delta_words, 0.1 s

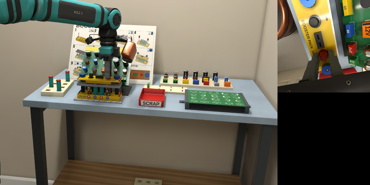R -114 354 1280, 0 100 0, 13 0 99, 22. Camera 1312, 1 32 95, 100 -3 0

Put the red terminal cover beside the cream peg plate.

R left 1 up 2 tipaway 0 close 22
